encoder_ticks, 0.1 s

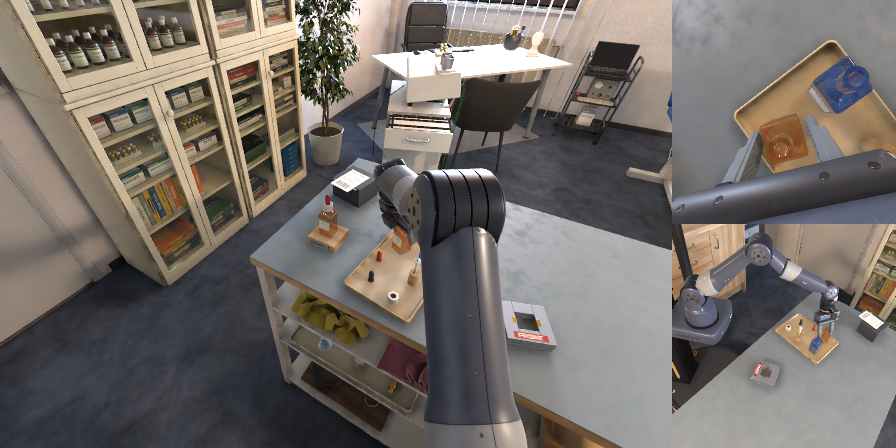R joints -7 55 56 -20 62 70, 680 12 65, 18 -28 -94, -81 -58 1, 55. Torso joints 493. Base. Camera 26 159 666, 75 5 -66, 7 -100 0
1966,2669,2688,1825,2751,2842,55,493,0,0,2048

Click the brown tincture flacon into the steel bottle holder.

1966,2670,2686,1825,2752,2842,15,493,0,0,2048
